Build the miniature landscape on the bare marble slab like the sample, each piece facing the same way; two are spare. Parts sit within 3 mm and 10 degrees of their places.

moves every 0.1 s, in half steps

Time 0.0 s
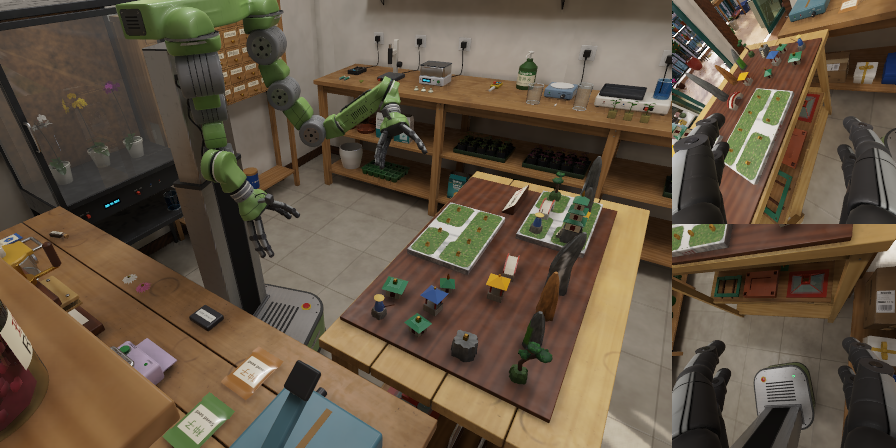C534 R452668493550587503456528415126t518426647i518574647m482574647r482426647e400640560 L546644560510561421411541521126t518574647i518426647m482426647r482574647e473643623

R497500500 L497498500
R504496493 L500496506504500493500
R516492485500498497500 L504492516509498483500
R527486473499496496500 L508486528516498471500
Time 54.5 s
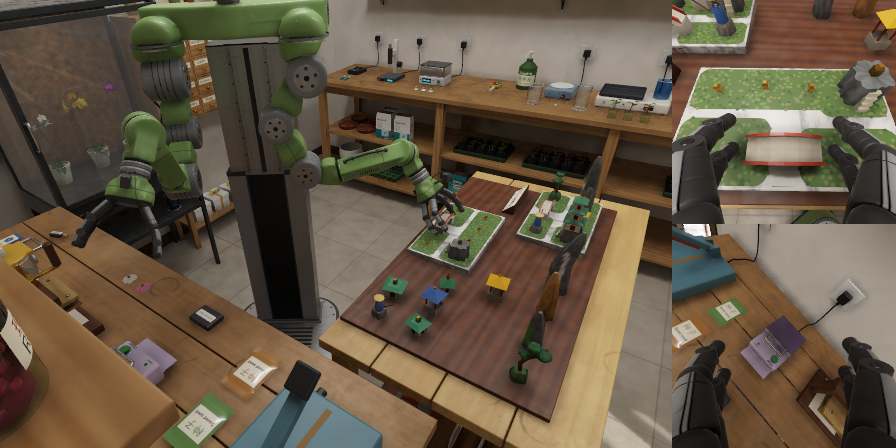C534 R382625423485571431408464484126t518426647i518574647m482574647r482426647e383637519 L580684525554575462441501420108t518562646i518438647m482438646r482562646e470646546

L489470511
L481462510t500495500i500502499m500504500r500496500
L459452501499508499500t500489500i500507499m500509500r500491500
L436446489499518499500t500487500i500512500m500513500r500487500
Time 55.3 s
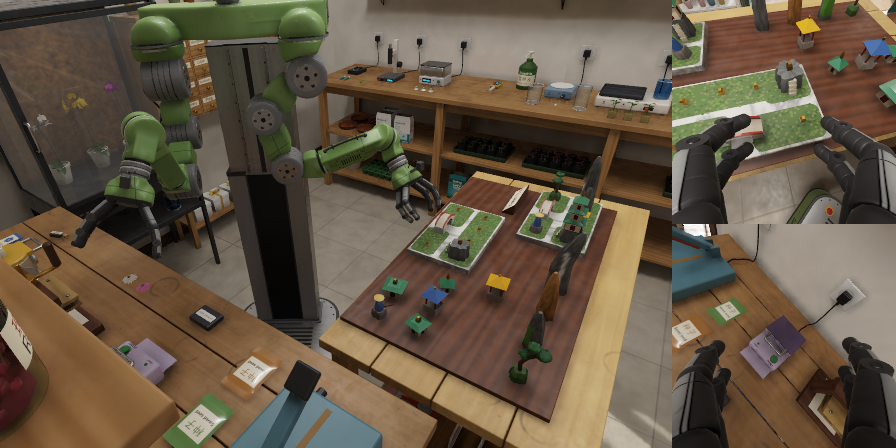C534 R382625423485571431408464484126t518426647i518574647m482574647r482426647e383637519 L556672517541574447419502441076t518548647i518455646m482457646r482544646e455640545

L429514427494556500500t500493500i500504500
L440512421496556501500t500501500i500508500m500507500r500493500
L449512416496558501500t500501500i500502500m500501500r500499500
L457512410496558501500t500499500i500501500m500501500r500499500
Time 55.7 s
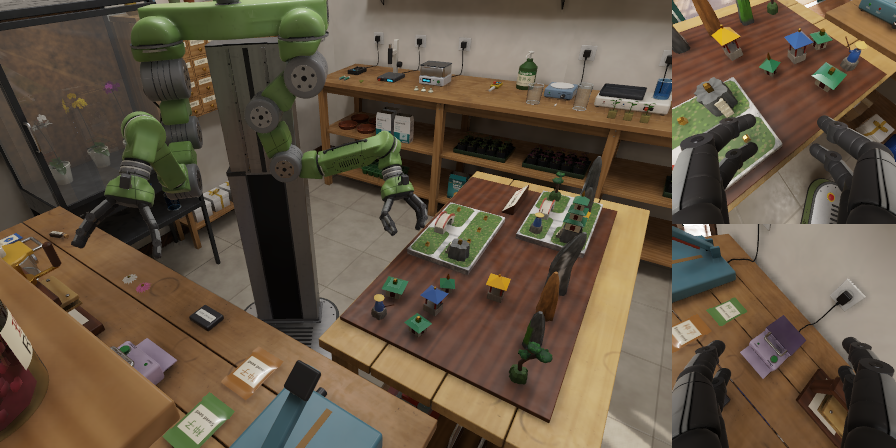C534 R382625423485571431408464484126t518426647i518574647m482574647r482426647e383637519 L542675499516573433402501478068t518545647i518461646m482461646r482539646e457640549

L463512405496556501500t500493500i500505500m500505500r500495500
L467512401496556501500t500498500i500498500m500498500r500501500
L474510399496552501500t500499500
L480510402496548501500
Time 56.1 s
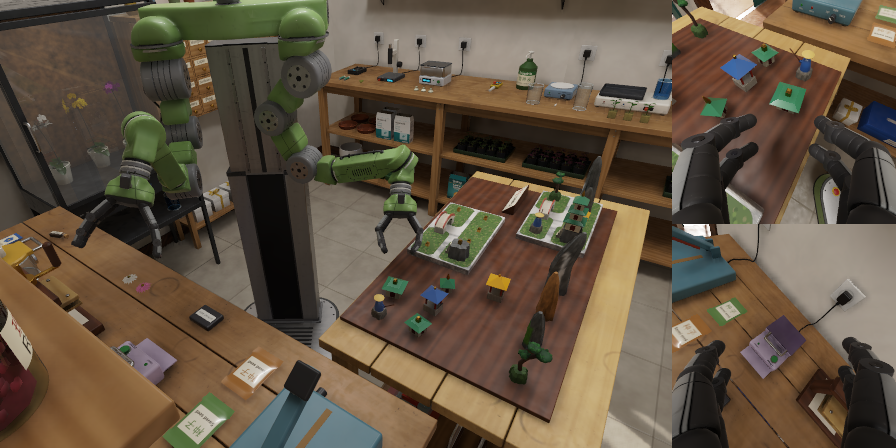C534 R382625424485571431408464484126t518426647i518574647m482574647r482426647e383637519 L535677478488571431402500518065t518541647i518460646m482460646r482539646e471643549

L484508415496540501500
L488506431496530501500e558508468
L491502450497522500500
L493500467497514500500
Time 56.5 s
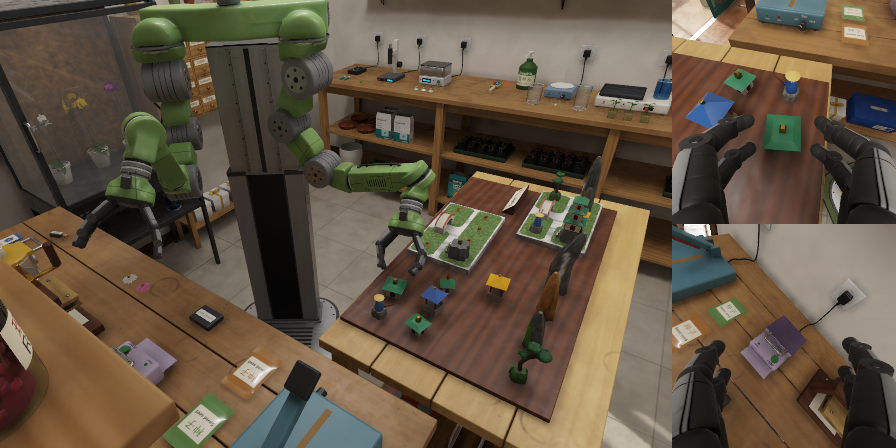C534 R382625423485571431408464484126t518426647i518574647m482574647r482426647e383638518 L532679463472570434408500539066t518541647i518459646m482459646r482540646e484644543

L495498483
L496500496500502500500
hold
hold
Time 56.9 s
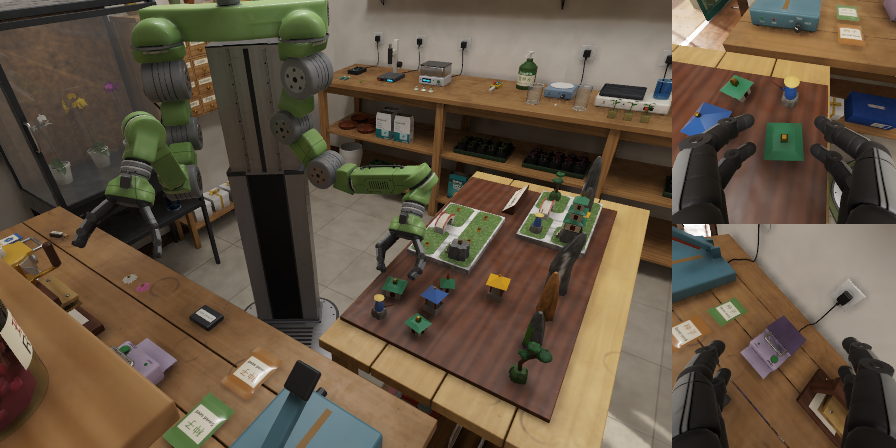C534 R382625424485571431408464484126t518426647i518574647m482574647r482426647e383637518 L531679460469570435410500544066t518541647i518459646m482459646r482540646e486644541

Re498492507 L497512497e500490500
L493526490e500494497
L490536487e500506497
L490540487500500500500
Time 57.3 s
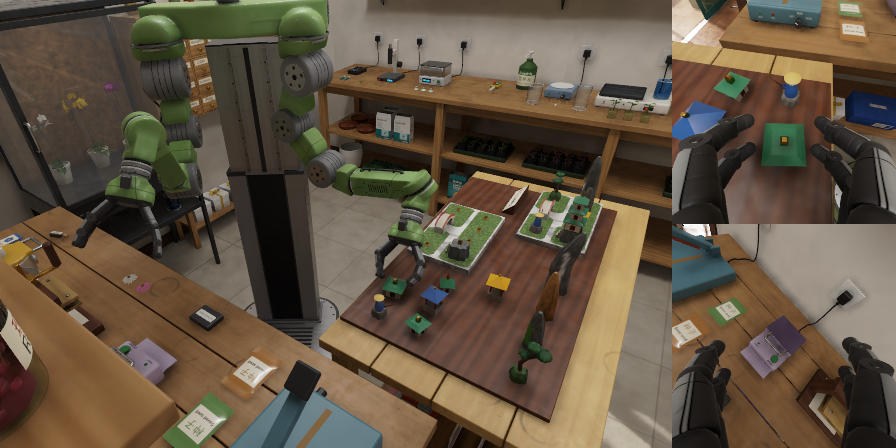C534 R382625424485571431408464484126t518426647i518574647m482574647r482426647e383637519 L530685458468570435410500544066t518541647i518459646m482459646r482540646e486643541

L492530489
L494522491t500497500i500503500m500503500r500497500
L496514496t500492500i500508500m500509500r500491500
Lt500488500i500512500m500512500r500488500
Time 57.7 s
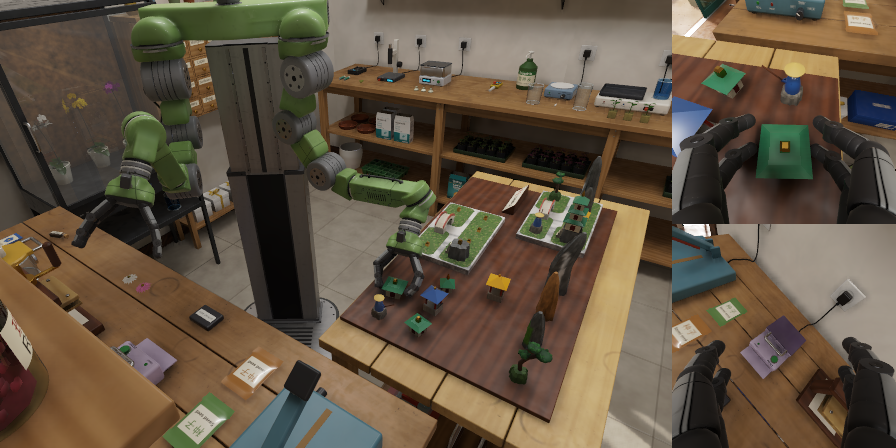C534 R382625423485571431408464484126t518426647i518574647m482574647r482426647e383637519 L529690455468570436410500544060t518538647i518462646m482462646r482537646e486645540

Lt500488500i500512500m500512500r500488500
Lt500488500i500512500m500512500r500488500
Lt500488500i500512500m500512500r500488500
Lt500488500i500512500m500511500r500496500
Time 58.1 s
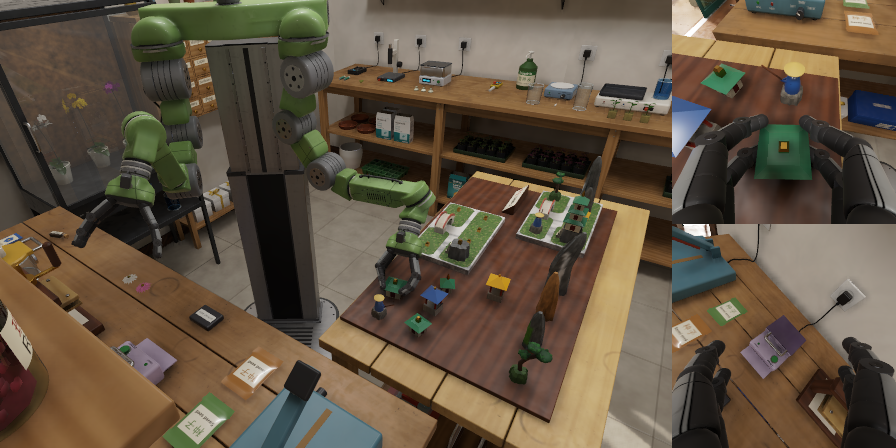C534 R382625424485571431408464484126t518426647i518574647m482574647r482426647e383637519 L529690455468570435410500544029t518522647i518476646m482474647r482525647e486645541

Lt500495500i500510500m500499500r500502500
Lt500496500i500505500
Lt500498499i500501499m500506498r500494498
Lt500495498i500505497m500512497r500488497
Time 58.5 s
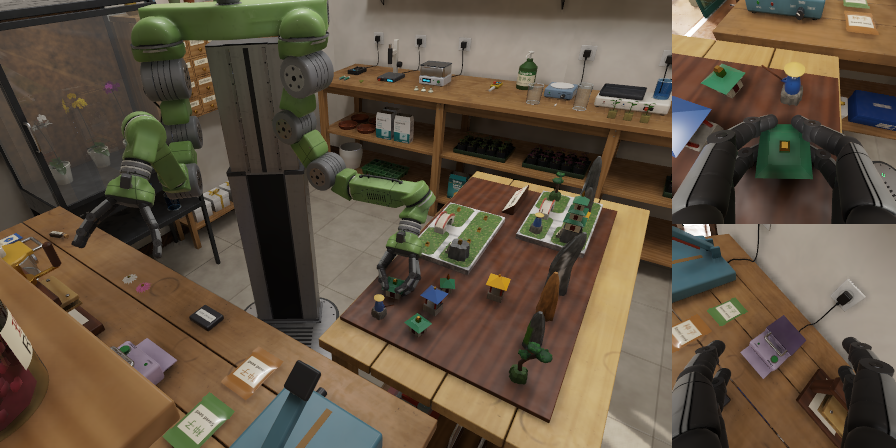C534 R382625423485571431408464484126t518426647i518574647m482574647r482426647e383637519 L529690455468570435410500544014t518515647i518485646m482475647r482527647e486645541

Lt500492497i500509496m500517496r500484496
Lt500493497i500510496m500517495r500483495
hold
Li500503499
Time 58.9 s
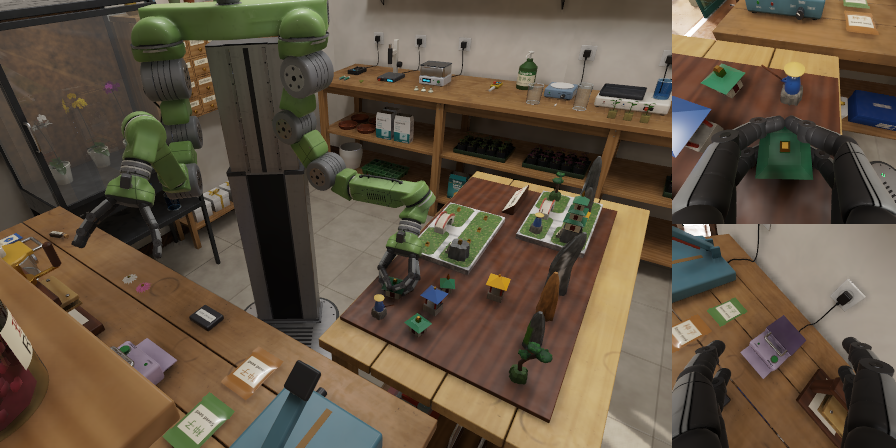C534 R382625423485571431408464484126t518426647i518574647m482574647r482426647e383637519 L529690455468570435410500544000t518508644i518494642m482477647r482525647e486645541

hold
Lt500499500
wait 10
L499494501
L499488501
L500478503
L504470507
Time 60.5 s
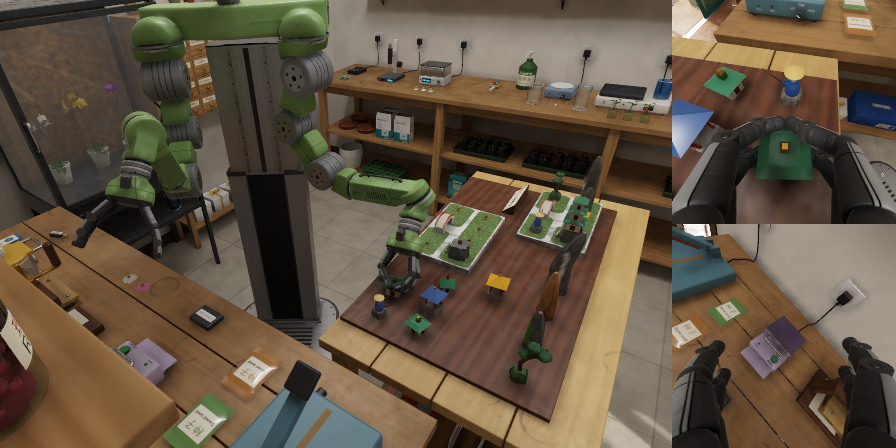C534 R382625423485571431408464484126t518426647i518574647m482574647r482426647e383637519 L529688455469570435410500544000t518508644i518494642m482477647r482525647e486644541

L525460520500504500500
L550454535500506500500
L570454543500506500500
L579460549500508500500
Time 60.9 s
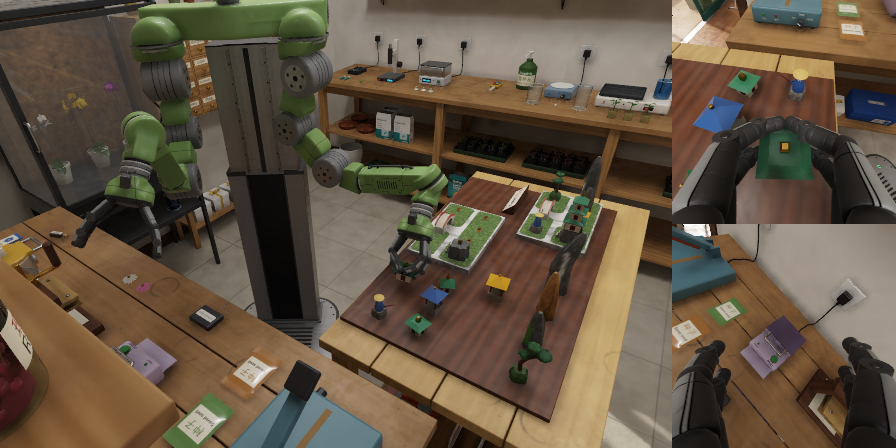C534 R382625423485571431408464484126t518426647i518574647m482574647r482426647e383637519 L539679462467569436412500547000t518508644i518494642m482477647r482525647e492641539

L581462552500510500500
L581462552500508500500
L581464552500508500500
L580466553501508499500
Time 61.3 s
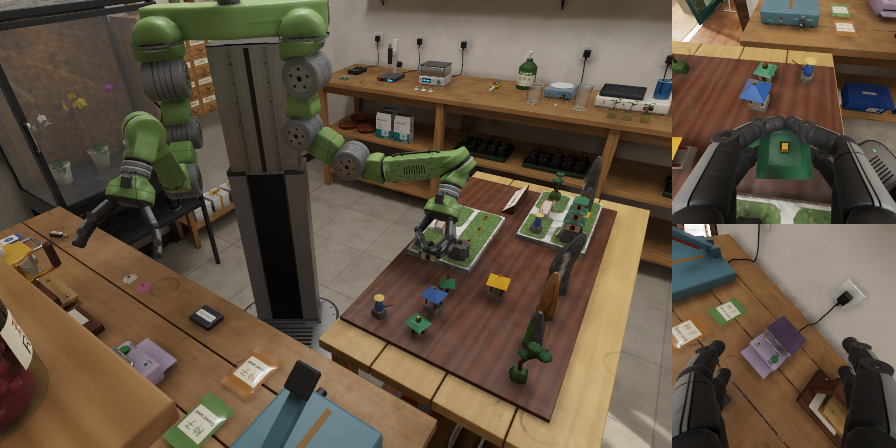C534 R382625423485571431408464484126t518426647i518574647m482574647r482426647e383637519 L557672473462569438415500552000t518508644i518494642m482477647r482525647e507634537

L577472553501508499500
L573476549501508499500
L564484543501506499500
L553492535501504499500
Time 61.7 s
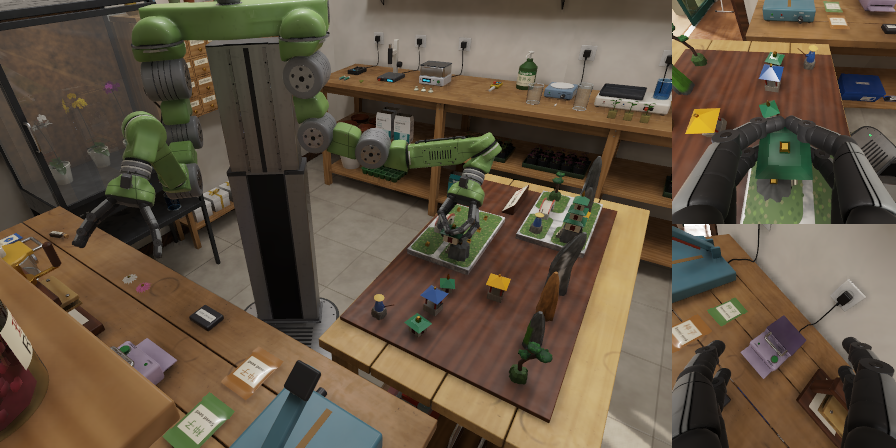C534 R382625424485571431408464484126t518426647i518574647m482574647r482426647e383637519 L573667483459569441418500557000t518508644i518494642m482477647r482525647e523625537

L535504525
L520510517500502500500
L506508509
hold
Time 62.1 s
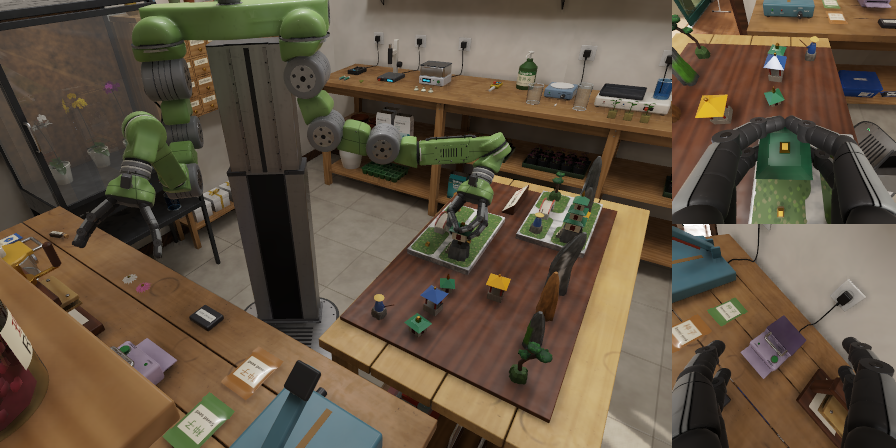C534 R382625423485571431408464484126t518426647i518574647m482574647r482426647e383637519 L578669487457569442419500559000t518508644i518494642m482477647r482525647e529623538

hold
hold
hold
hold
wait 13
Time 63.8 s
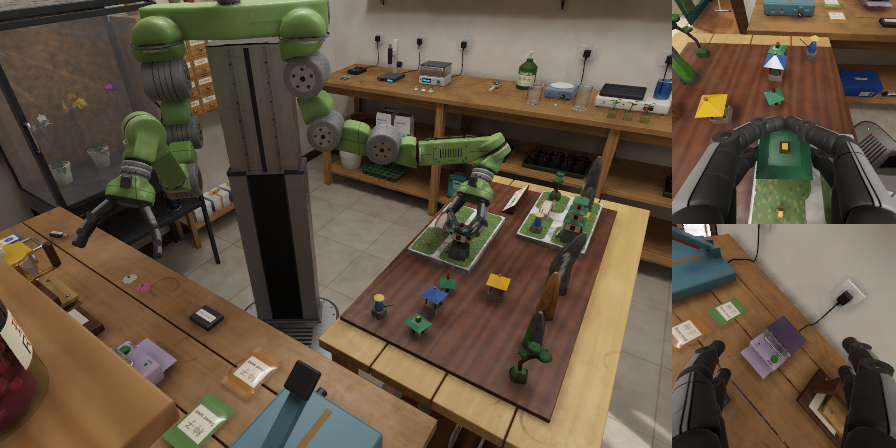C534 R382625423485571431408464484126t518426647i518574647m482574647r482426647e383637519 L578669487457569442419500559000t518508644i518494642m482477647r482525647e529623538

L499500501504500496500
L499502501506500492500
L497504503504500493500
L497508503
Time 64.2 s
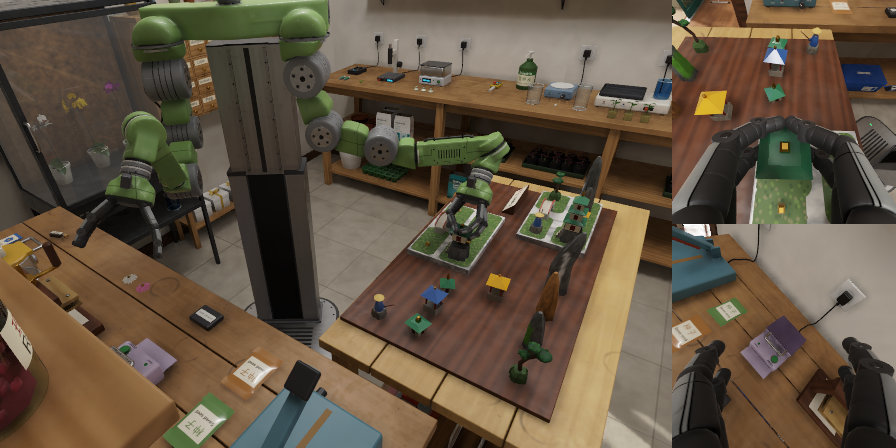C534 R382625423485571431408464484126t518426647i518574647m482574647r482426647e383637519 L578670487460573444419501559000t518508644i518494642m482477647r482525647e527625537

L499508501
L499510501
L500508503
L497508503
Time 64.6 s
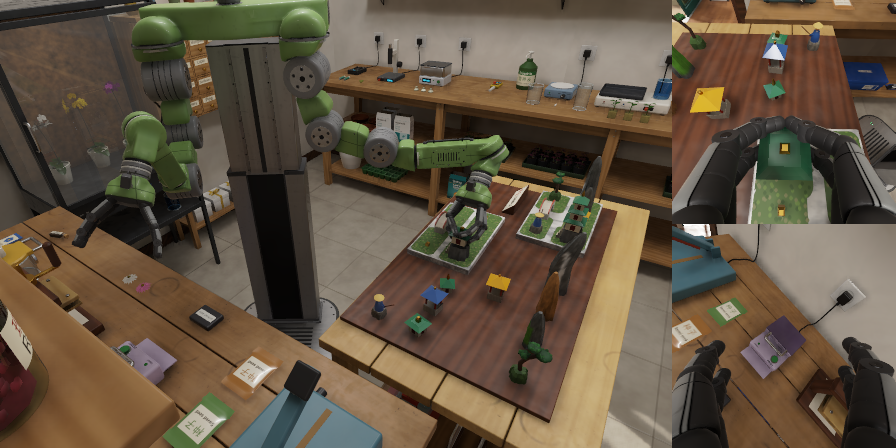C534 R382625423485571431408464484126t518426647i518574647m482574647r482426647e383637519 L578673487460573444419501559000t518508644i518494642m482477647r482525647e527626537

L497508503
L497508503
L500504503
hold
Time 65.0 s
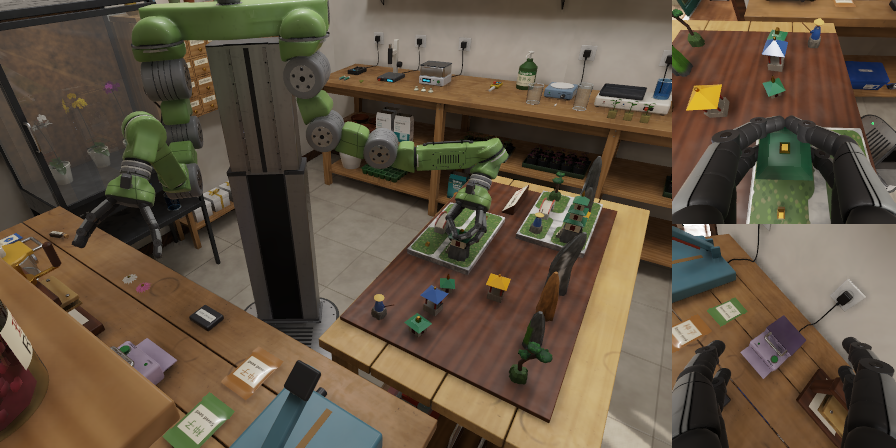C534 R382625423485571431408464484126t518426647i518574647m482574647r482426647e383637519 L578675487460573444419501559000t518508644i518494642m482477647r482526647e527626537

hold
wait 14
Lt500501500i500499500m500514496r500486496
Lt500513502i500487503m500503498r500497498
Lt500527503i500472504m500489500r500510500
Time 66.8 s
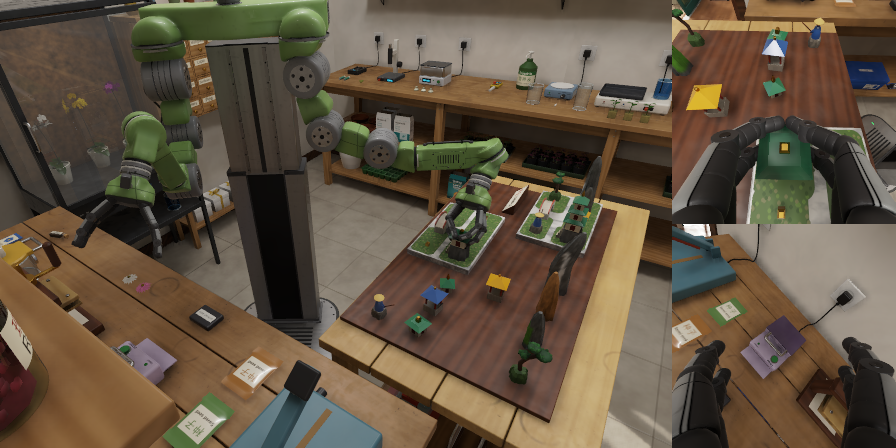C534 R382625423485571431408464484126t518426647i518574647m482574647r482426647e383637519 L578675487460573444419501559004t518511644i518491643m482476647r482526646e527626537

Lt500530502i500468503m500483500r500515500
Lt500521501m500483500r500515501
Lt500512500i500487500m500490500r500509500
Lt500503500i500495500m500497500r500503500
